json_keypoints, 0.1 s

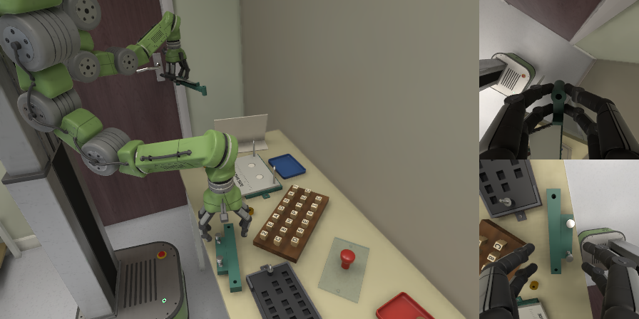R 406 -397 901, 0 1 -100, -99 12 0, 75, tips 18 -46 147, 18 45 147, -18 45 147, -18 -45 147. L 377 489 1009, 0 0 -100, 83 56 0, 11, tips 19 13 145, 18 -14 145, -18 -14 145, -18 13 146. Base. Camera 327 -963 1514, 18 81 -57, 97 -24 -4
{"right": {"points": [405.6, -398.1, 1021.4, 453.2, -403.1, 901.6, 358.9, -391.7, 901.3], "thumb": [18.4, -45.7, 147.2], "index": [18.4, 45.3, 146.9], "middle": [-18.4, 45.4, 146.9], "ring": [-18.4, -45.2, 147.0]}, "left": {"points": [377.6, 489.2, 1129.0, 390.3, 497.9, 1009.0, 364.3, 480.4, 1009.1], "thumb": [18.8, 13.2, 145.4], "index": [18.4, -14.2, 145.3], "middle": [-18.4, -13.8, 145.0], "ring": [-18.4, 12.7, 145.5]}, "base": [0.0, 0.0, 0.000]}

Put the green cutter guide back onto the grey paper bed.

{"right": {"points": [401.1, -406.3, 1004.7, 448.4, -412.4, 884.7, 353.9, -400.2, 884.7], "thumb": [18.4, -45.3, 147.2], "index": [18.4, 44.9, 146.8], "middle": [-18.4, 45.2, 146.5], "ring": [-18.4, -45.6, 147.0]}, "left": {"points": [377.3, 490.0, 1130.0, 385.7, 494.5, 1010.0, 369.1, 483.4, 1010.1], "thumb": [18.2, -15.6, 129.5], "index": [19.4, 27.7, 118.3], "middle": [-17.4, 32.2, 108.0], "ring": [-17.4, -33.3, 107.5]}, "base": [-0.1, 0.1, 0.000]}
